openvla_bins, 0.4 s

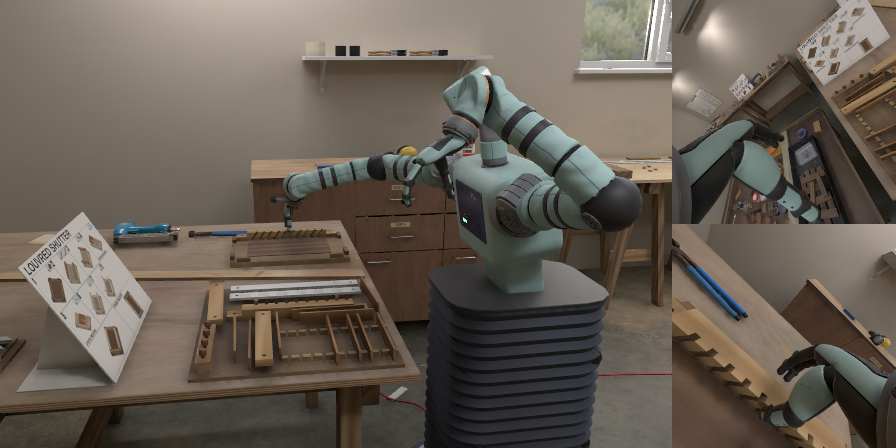R -172 9 2062, -8 96 28, -12 -29 95, 43, tips 12 11 104, 20 67 105, 5 67 105. L 169 -50 1040, 1 96 28, 89 -13 44, 81, tips 13 10 103, 18 -89 104, 3 -90 105. Base. Camera 1441, 0 -96 -28

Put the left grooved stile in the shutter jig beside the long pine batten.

128 86 116 128 128 128 136 128 128 128 128 128 128 128 128 128 128 128 128 128 128 128 255 128 128 128 128 128 128 128 128 128 128 128 128
